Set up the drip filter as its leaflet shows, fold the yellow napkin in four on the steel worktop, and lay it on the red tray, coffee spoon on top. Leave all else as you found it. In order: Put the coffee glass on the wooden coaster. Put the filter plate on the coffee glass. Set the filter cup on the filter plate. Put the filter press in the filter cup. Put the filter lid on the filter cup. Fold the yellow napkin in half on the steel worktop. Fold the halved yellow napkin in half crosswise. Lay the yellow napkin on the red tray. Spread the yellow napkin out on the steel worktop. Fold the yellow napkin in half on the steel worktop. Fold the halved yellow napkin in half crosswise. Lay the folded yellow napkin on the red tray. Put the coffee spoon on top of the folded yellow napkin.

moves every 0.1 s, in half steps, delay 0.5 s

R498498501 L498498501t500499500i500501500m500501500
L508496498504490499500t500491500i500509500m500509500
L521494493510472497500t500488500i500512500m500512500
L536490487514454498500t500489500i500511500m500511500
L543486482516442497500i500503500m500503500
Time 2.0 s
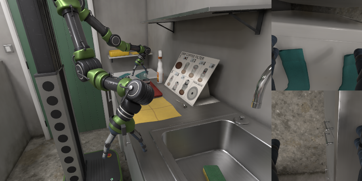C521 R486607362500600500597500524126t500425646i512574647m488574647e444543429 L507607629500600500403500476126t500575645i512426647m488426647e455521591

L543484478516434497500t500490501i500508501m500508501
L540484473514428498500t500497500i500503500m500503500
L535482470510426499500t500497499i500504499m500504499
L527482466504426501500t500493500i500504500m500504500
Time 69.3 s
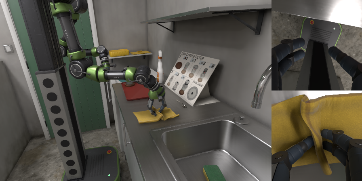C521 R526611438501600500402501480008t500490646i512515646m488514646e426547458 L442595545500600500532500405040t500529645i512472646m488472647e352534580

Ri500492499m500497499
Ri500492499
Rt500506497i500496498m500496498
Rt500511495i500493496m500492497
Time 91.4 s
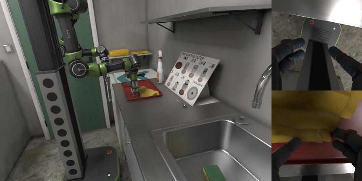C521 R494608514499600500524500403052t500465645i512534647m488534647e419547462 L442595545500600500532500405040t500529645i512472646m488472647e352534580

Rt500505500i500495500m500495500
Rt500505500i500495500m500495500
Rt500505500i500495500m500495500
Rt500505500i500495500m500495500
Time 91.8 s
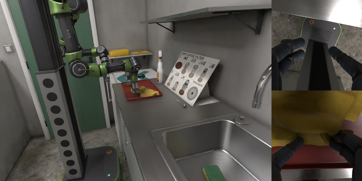C521 R494610515499600501524501403040t500471645i512528647m488528647e420547462 L441595545500600500532500405040t500529645i512472646m488472647e352534580

Rt500504500i500495500m500495500
Rt500504500i500495500m500495500
Rt500504500i500495500m500495500
Rt500504501i500495500m500495500
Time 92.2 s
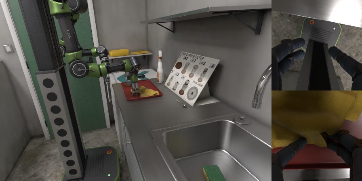C521 R494610515499600501524501403031t500475645i512523647m488523647e420547462 L441595545500600500532500405040t500529645i512472646m488472647e352534580

Rt500504501i500495500m500495500
Rt500504501i500495500m500494500
R498504496t500505500i500495500m500494500
Rt500505500i500495500m500494500
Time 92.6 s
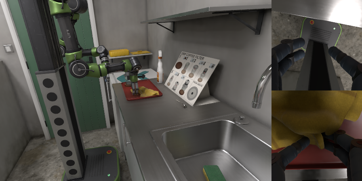C521 R494610515499600501524501403020t500480645i512517647m488517647e420547462 L441595545500600500532500405040t500529645i512472646m488472647e352534580

Rt500505500i500495500m500494500
Rt500505500i500494500m500494500
Ri500494500m500494500
Ri500494499m500494499
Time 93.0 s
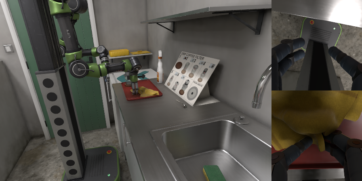C521 R494610515499600501524501403008t500486646i512511647m488510647e420547462 L441595545500600500532500405040t500529645i512472646m488472647e352534580

Rt500501500i500498499m500497499
Rt500507497i500494497m500493497
Rt500512495i500490495m500490495
R499498498t500514494i500488495m500488494
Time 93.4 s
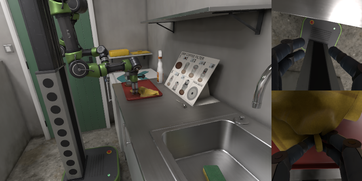C521 R494610515500600501524501403000t500490646i512507647m488505648e420547462 L441595545500600500532500405040t500529645i512472646m488472647e352534580

R499484498t500513494i500490495
R498468496t500512495i500491496m500489495
R495454493500502500500t500511495m500490495
R491442484500504500500
